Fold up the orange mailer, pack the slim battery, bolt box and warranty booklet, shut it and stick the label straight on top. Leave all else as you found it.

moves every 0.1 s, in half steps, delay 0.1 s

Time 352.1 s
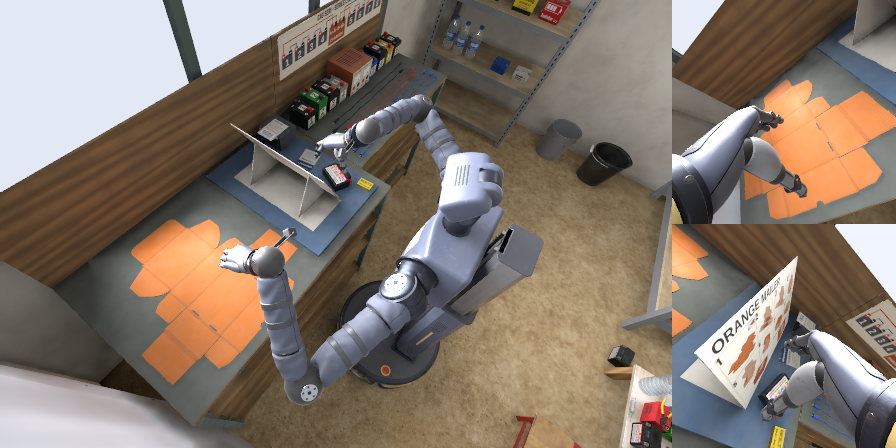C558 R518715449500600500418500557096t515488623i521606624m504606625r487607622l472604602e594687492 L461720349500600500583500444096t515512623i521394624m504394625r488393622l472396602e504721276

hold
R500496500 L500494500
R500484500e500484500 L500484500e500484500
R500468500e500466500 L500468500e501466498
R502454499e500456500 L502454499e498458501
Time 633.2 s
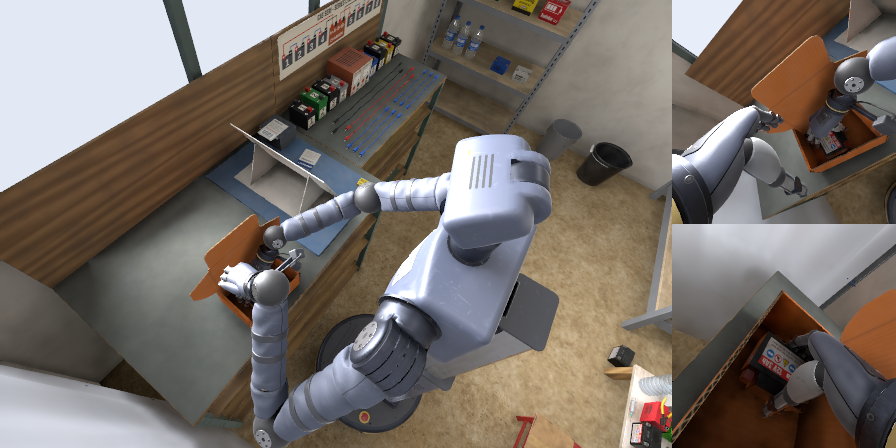C558 R462768350494600495439492421095t515491624i521602625m504599626r488597622l472596606e548702403 L467708330501600499579499439096t516512623i521394624m504394626r487393621l472395602e490711254

Rt501502501i500498501
Ri499496501
Rt500507502i499495501
Rt500510502i500494501m500499500
hold
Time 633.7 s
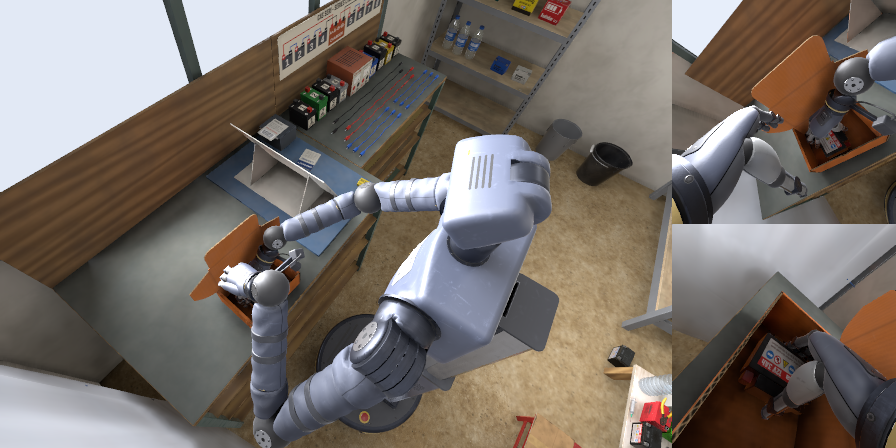C558 R462768349494600494439492421094t515492624i521601626m504600626r488597622l472596606e547702403 L467708330501600499579499439096t516512623i521394624m504394626r487393621l472395602e490711254

Rt500512503i500494502m500498500
Rt500507502i500496501m500499500
Rt500504501i500497501m500501500
Rt500503501i500497501
Rt500501501i500498501
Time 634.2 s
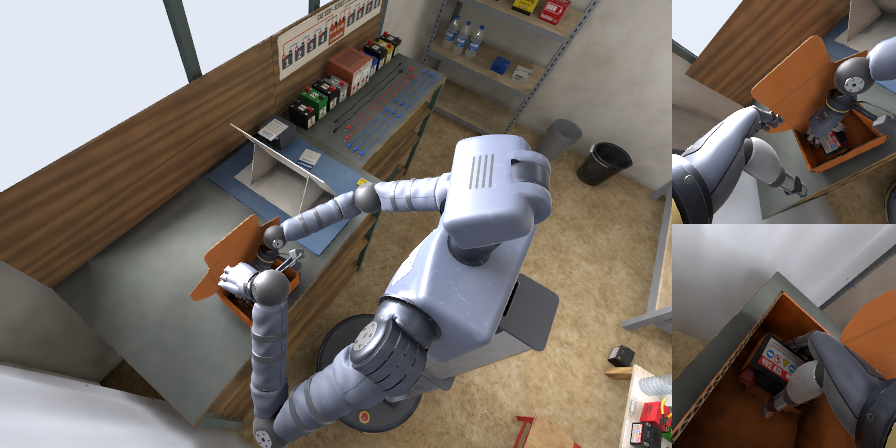C558 R462768350494600494439492421094t515492624i521603625m504600626r488597622l472596606e548702403 L467708330501600499579499439096t516512623i521394624m504394626r487393621l472395602e490711254

Rt499500500m500501500
Rt500504501i500497501
Rt500508503i500496501m500499500
Rt501510502i500495501
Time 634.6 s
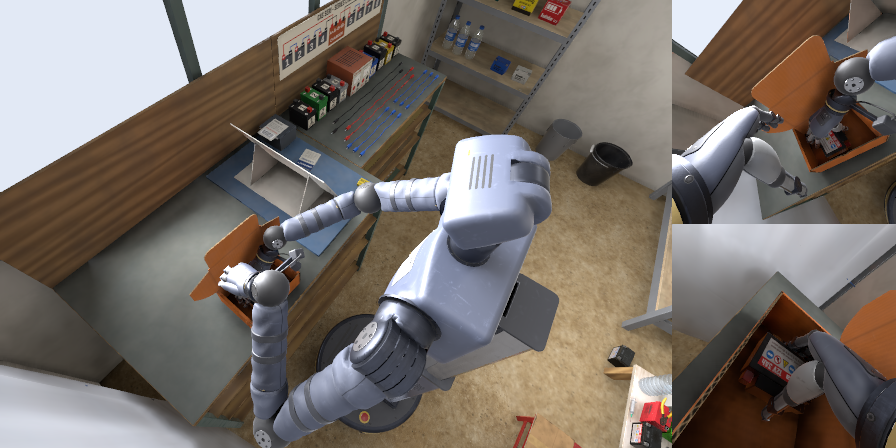C558 R462768350494600494439492421096t515490624i521602625m504601626r488597622l472596606e547702403 L467708330501600499579499439096t516512623i521394624m504394626r487393621l472395602e490711254

Rt500508502i500495501
Rt500503501i500497501
Rt499500500i500499500m500501500
Rt499500500
hold
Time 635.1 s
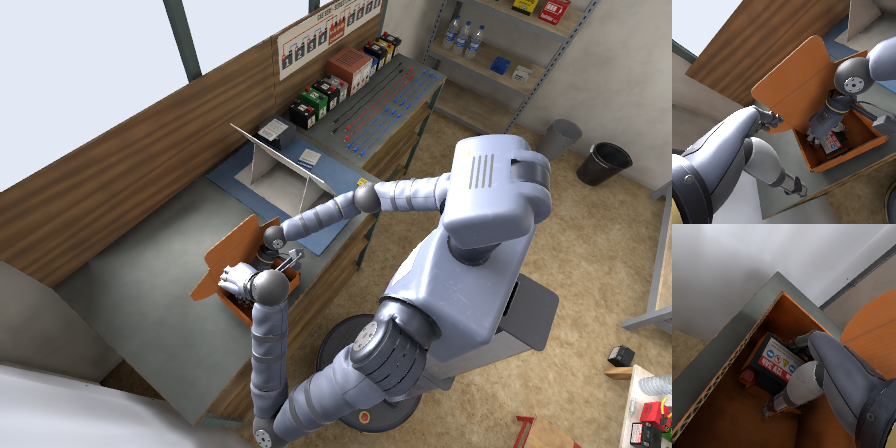C558 R462768350494600494439492421094t515492624i521601625m504600626r488597622l472596606e548702403 L467708330501600499579499439096t516512623i521394624m504394626r487393621l472395602e490711254

Ri500499500m500501500
Rt500501500i500501500
hold
R502500499 L495500495
R506498498499498496500t500502501i500498501m500499500r500498500l500499500 L476500474e493472452
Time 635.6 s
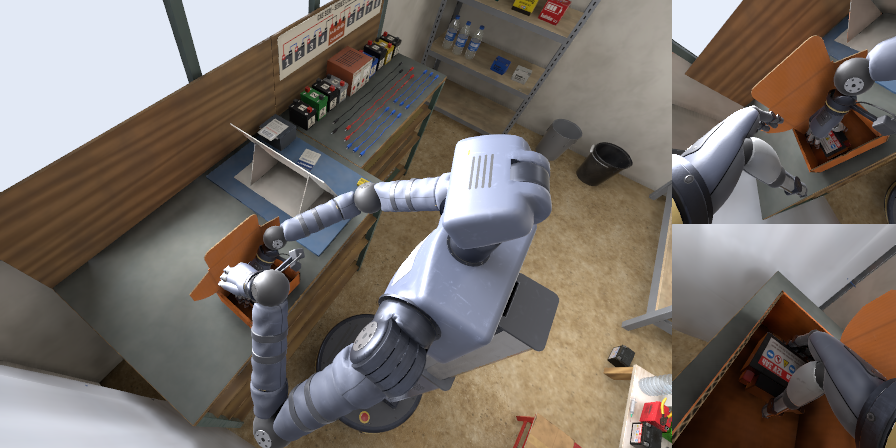C558 R462768349494600494439492421095t515492624i521602625m504601626r488597622l472596606e548703403 L467708330501600499579499439096t516512623i521394624m504394626r487393621l472395602e490711254

R508490498499496496500 L458500454e497458424
R505462496t500500501i500499500m500501499r500506500l500503498 L451500443
R504434499m500501500l500506497 L457500450
R500420500 L475498472
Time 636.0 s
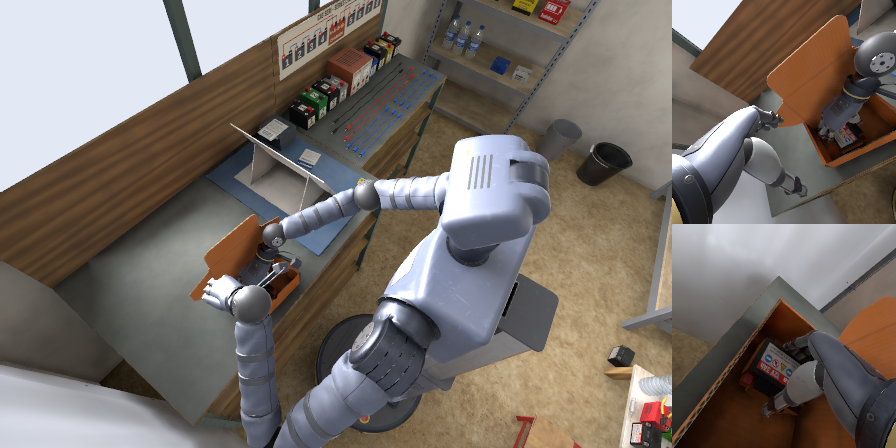C558 R463760349496600494441493420093t515492624i521598626m504601625r488601622l473595607e547700407 L457708319501600499579499439096t516512623i521394624m504394626r487393621l472395602e491704239

R504420505l499507497 L494498493
R523428516
R545440529499500498500
R570460541e551488571
